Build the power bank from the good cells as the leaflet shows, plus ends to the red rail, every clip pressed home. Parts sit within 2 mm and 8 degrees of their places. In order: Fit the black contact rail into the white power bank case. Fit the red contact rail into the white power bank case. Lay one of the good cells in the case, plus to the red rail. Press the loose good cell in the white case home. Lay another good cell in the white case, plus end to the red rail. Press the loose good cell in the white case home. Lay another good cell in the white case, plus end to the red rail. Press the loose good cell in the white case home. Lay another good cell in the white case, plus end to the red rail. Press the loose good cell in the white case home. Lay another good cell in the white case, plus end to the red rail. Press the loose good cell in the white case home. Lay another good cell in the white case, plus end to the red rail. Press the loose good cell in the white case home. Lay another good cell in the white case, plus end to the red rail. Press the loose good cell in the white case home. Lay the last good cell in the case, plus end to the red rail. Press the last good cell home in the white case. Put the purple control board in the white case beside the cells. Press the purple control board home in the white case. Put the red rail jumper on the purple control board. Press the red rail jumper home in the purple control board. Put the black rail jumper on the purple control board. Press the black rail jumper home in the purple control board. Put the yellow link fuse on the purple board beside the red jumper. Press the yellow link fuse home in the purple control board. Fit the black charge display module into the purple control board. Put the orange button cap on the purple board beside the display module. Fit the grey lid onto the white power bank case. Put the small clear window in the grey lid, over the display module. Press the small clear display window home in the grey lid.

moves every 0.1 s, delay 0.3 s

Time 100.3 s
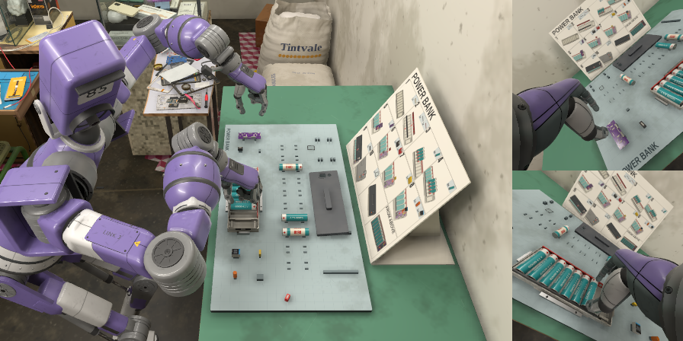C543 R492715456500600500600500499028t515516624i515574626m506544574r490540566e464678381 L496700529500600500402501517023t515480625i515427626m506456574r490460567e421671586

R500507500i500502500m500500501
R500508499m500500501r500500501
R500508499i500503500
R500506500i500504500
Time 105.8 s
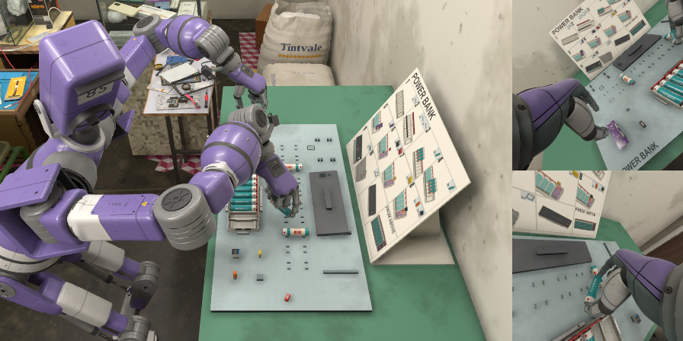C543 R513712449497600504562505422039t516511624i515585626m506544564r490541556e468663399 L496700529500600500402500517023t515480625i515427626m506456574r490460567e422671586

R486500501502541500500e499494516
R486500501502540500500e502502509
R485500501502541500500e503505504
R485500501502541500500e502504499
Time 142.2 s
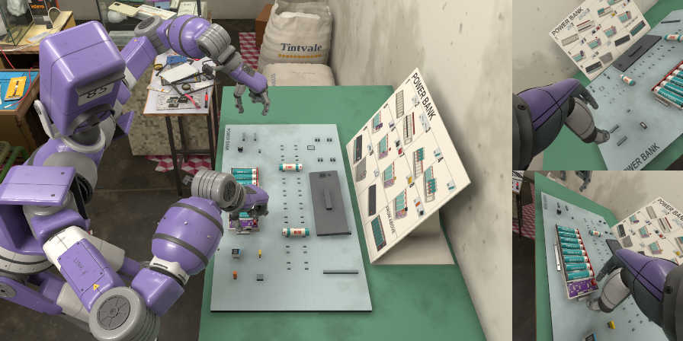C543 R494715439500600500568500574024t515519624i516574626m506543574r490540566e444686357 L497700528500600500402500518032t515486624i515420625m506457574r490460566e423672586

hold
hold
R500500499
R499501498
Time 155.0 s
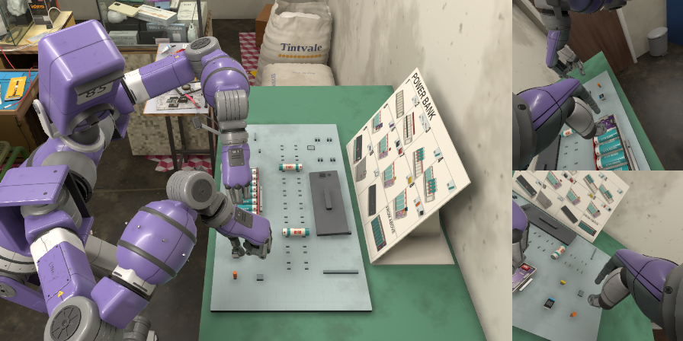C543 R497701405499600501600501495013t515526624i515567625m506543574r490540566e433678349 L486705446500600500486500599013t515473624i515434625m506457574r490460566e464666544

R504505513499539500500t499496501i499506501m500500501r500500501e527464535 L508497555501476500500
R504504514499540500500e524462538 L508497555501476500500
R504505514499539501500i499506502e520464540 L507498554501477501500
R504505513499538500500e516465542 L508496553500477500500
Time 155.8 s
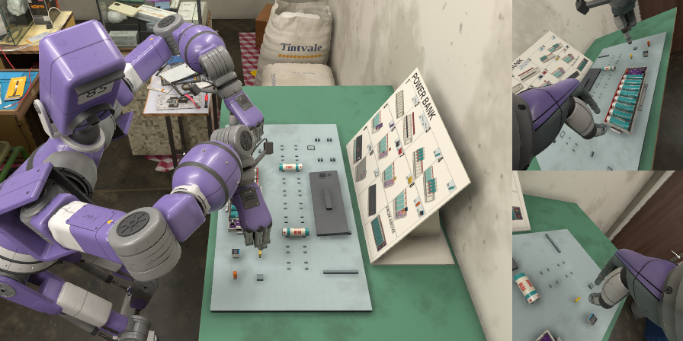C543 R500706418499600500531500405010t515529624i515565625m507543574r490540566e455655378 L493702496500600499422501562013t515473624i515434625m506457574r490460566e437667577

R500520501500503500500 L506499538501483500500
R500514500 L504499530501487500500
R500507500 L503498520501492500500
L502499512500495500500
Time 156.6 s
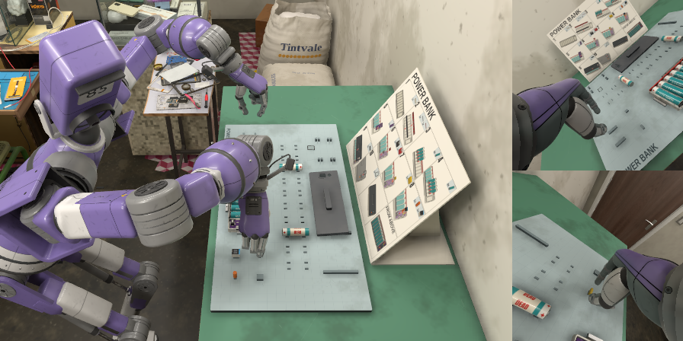C543 R501716421499600500499500400011t515529624i515565626m507543574r490540566e459651388 L497700527500600499402500520013t515473624i515434625m506457574r490460566e422672586

R500504500
R500507500500500499500
R501508500
R501507500t500502500i500497500
R500505500t500505500i500495500
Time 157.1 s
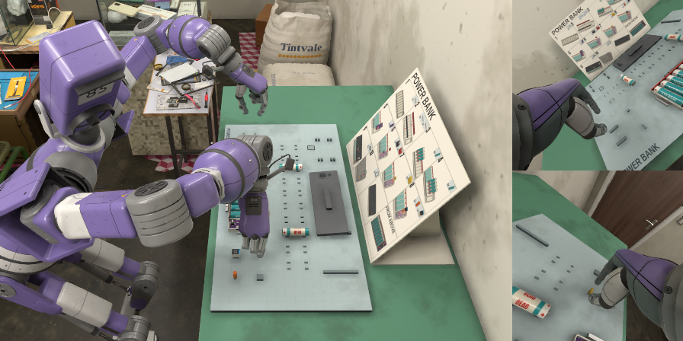C543 R501717421499600500499500400011t515529624i515565626m507543574r490540566e459652388 L497700528500600499402500518013t515473624i515434625m506457574r490460566e422672586

Ri500494500
Rt500504500i501494500
Rt500504500i501494500
Rt500501500i500498499
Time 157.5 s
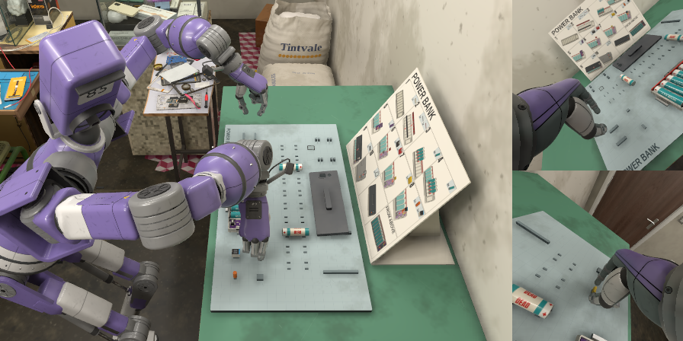C543 R501720421500600500499500400007t515531624i515563626m507543574r490540566e460653388 L497700528500600499402500518013t515473624i515434625m506457574r490460566e422672586

Rt501505499i501494498m500500499r500500499
Rt501507498i501493497m500500497r500500497
Rt501508498i501492498
Rm500500497r500500497
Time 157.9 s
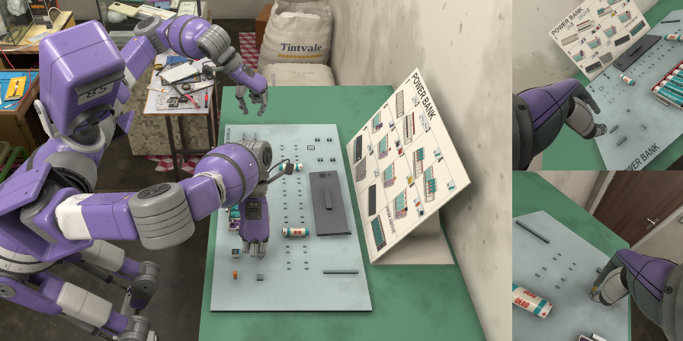C543 R501720421500600500499500400003t515533625i516558626m507543574r490540566e460653388 L497700528500600499402500518013t515473624i515434625m506457574r490460566e422672586

Rm500500497r500500497
R500499500m500500497
R500493500m500500497r500500497
R499486502
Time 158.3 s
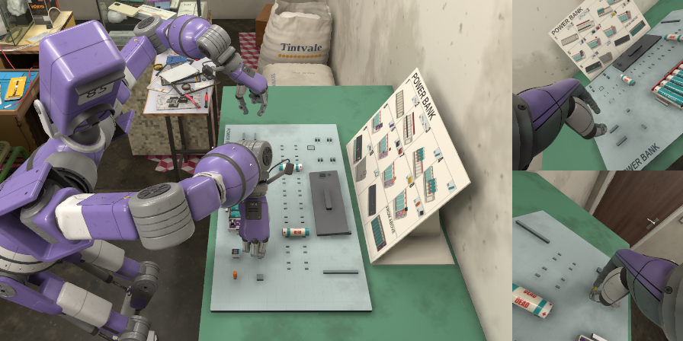C543 R501720421500600500499500400002t515534625i516557626m507544571r490540563e460653388 L497700528500600499402500518013t515473624i515434625m506457574r490460566e422672586

R497480513m500500497r500501498
R495478525
R492485536500499500500
R490496542m500501499r500501499e508494531
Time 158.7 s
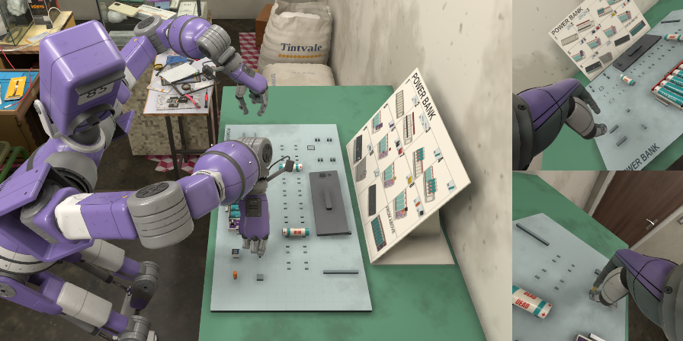C543 R501718421500600500499500400002t515533625i516557626m507544567r490540559e459652388 L497700528500600499402500518013t515473624i515434625m506457574r490460566e422672586

R491506537e508498529
R494512527
R497513514
R499511504
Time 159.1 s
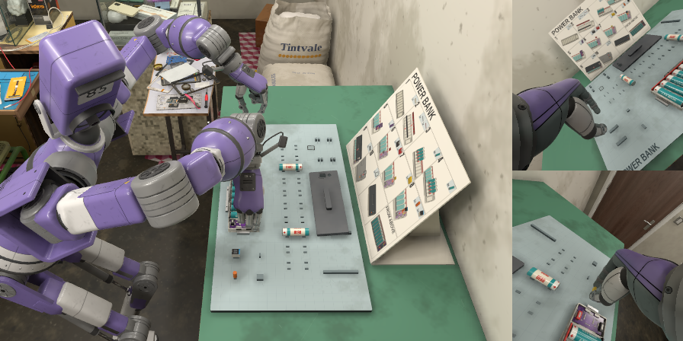C543 R498711435500600500500500400002t515533625i516557626m507544565r490542558e461648398 L497700528500600499402500518013t515473624i515434625m506457574r490460566e422672586

R500507500
hold
hold
hold
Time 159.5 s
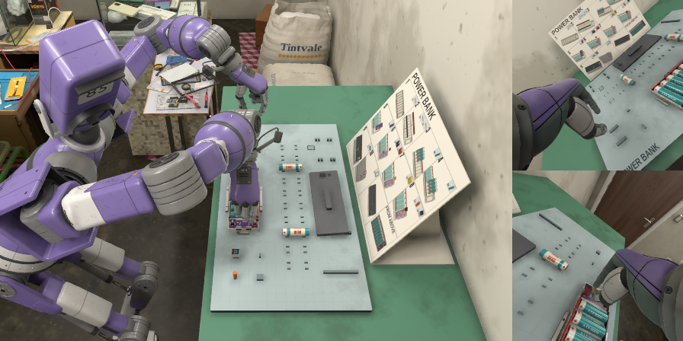C543 R496716443500600500500500400002t515533625i516557626m507545565r490542557e464650404 L497700528500600499402500518013t515473624i515434625m506457574r490460566e422672586

hold
R499502500501500498500
R499504500501501497500
R500504500
R500504500t501506498i501495498
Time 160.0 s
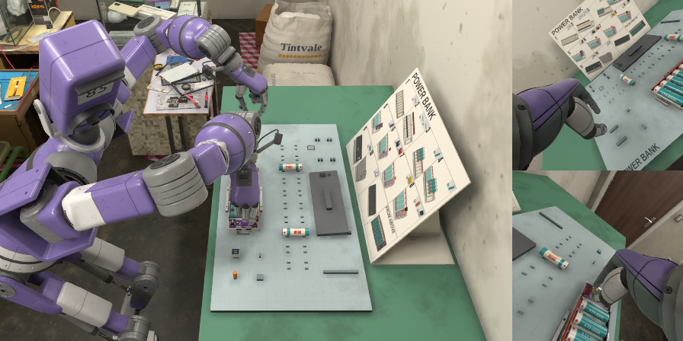C543 R496716443500600500500500400002t515533625i516557626m507545565r490542557e464650404 L497700528500600499402500518013t515473624i515434625m506457574r490460566e422672586

R500503500t500502499i500498499
Rt500499500i500501500
Rt500499500i500501500
Rt500498500i500502500
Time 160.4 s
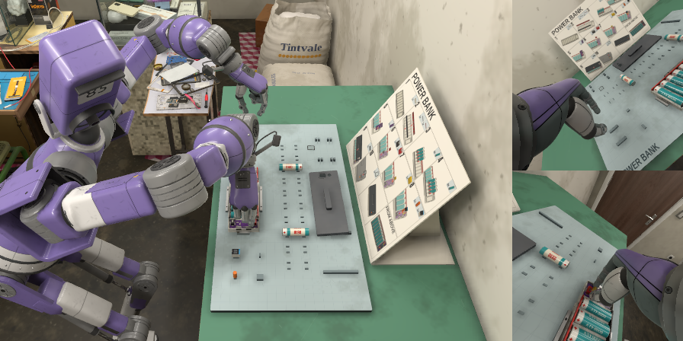C543 R496718443503600501500501400003t515533624i516557626m507545565r490542557e464651404 L497700528500600499402500518013t515473624i515434625m506457574r490460566e422672586

Rt500498500i499503500
Rt500496500i499506500
R500498500t500497500
R500495500t500498500
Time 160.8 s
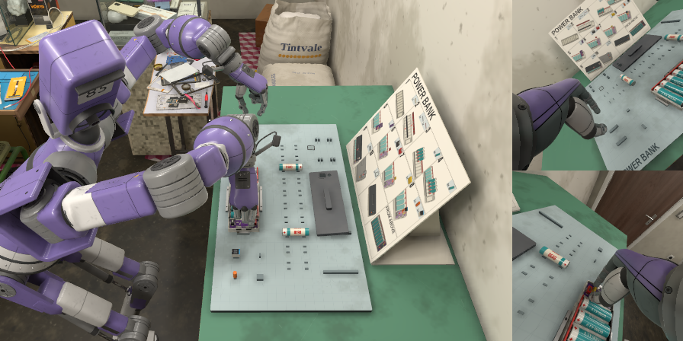C543 R496718443503600501500501400006t515531625i516558625m507545565r490542557e464651404 L497700528500600499402500518013t515473624i515434625m506457574r490460566e422672586

R500493500i500501500
R500493500t500501500i500501500m500500502r500499503
Rt500502500r500499505
Ri500499500m500498505r500499506
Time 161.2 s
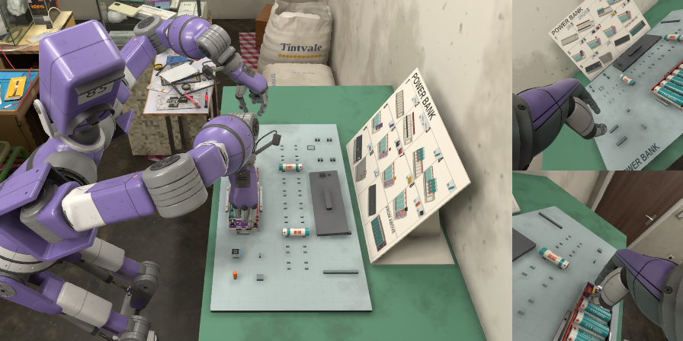C543 R496717443502600501500501400011t515528625i515564625m507545565r490542557e464651404 L497700528500600499402500518013t515473624i515434625m506457574r490460566e422672586

R500500500i500499500m500499504r500499505
hold
Rm499500502r500500502
Rm499500502
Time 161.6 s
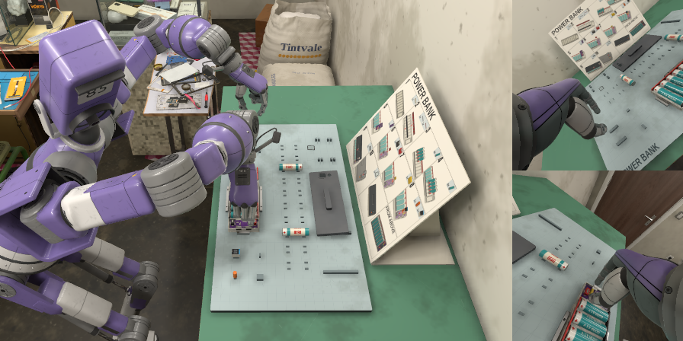C543 R496716443503600501500501400009t515530625i515564625m507543568r490541563e464650403 L497700528500600499402500518013t515473624i515434625m506457574r490460566e422672586

R500500499m500500502r500500501
R500500495499500501500m500500502
R500501490499501502500m500500502
R500501490m500500502
R500501492499500501500
R500502495499500501500
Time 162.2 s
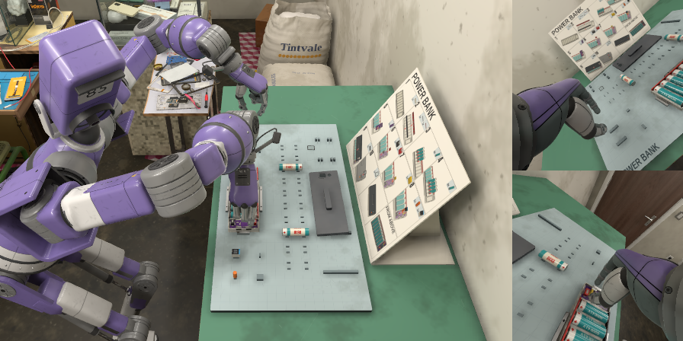C543 R496716442502600501500501400009t515530625i515564625m506543572r490540566e463650403 L497700528500600499402500518013t515473624i515434625m506457574r490460566e422672586

R500503498
R500504500
R500504500
R500504500
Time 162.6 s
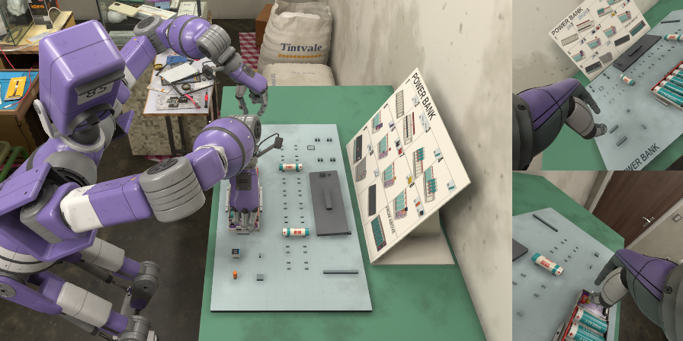C543 R496716438500600500499500400008t515530625i515564625m506543574r490540566e463650401 L497700528500600499402500518013t515473624i515434625m506457574r490460566e422672586

R500505500
R500507500
R500508499
R500509499
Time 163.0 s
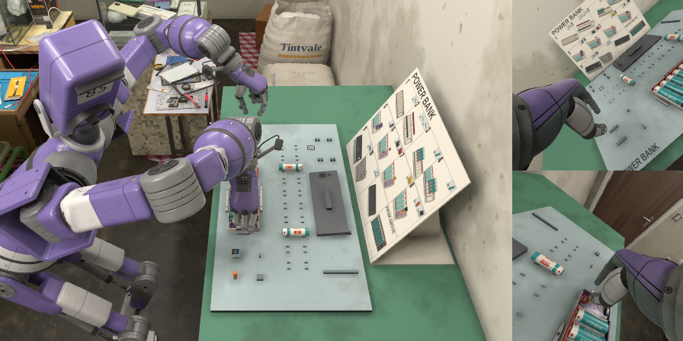C543 R496717438500600500499500400008t515530624i515564625m506543574r490540566e463651401 L497700528500600499402500518013t515473624i515434625m506457574r490460566e422672586

R500510499
hold
hold
hold
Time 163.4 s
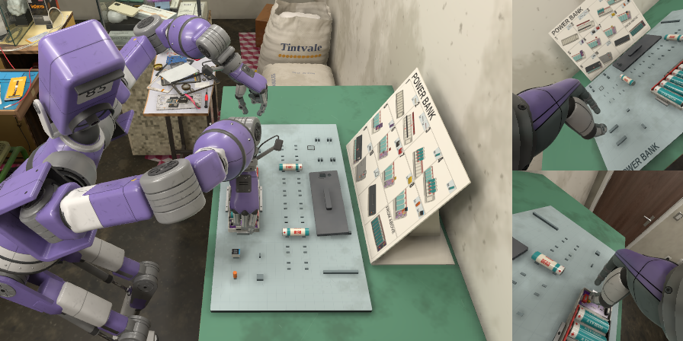C543 R496717439501600500499500400007t515531624i515564625m506543574r490540566e464651400 L497700529500600499402500518013t515473624i515434625m506457574r490460566e422672586

R500503499t500498501
R499496497t501495501i500503500
R495486490t500494501
R490478482t500496500
R486484473500499500500t500499500e484488473
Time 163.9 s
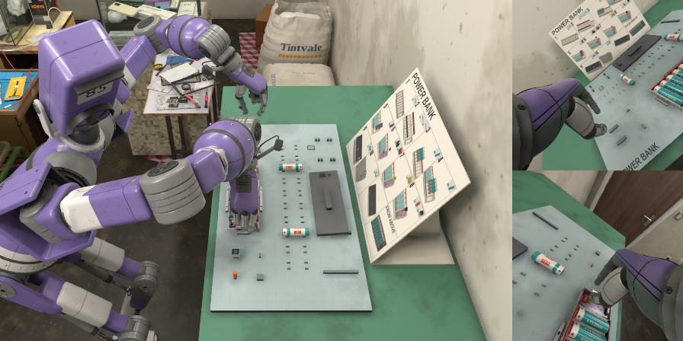C543 R496717438500600501499501400008t515531624i515564625m506543574r490540566e464651400 L497700528500600499402500518013t515473624i515434625m506457574r490460566e422672586

R484496467e483493468
R486505470t500501500
R489509477
R494510488
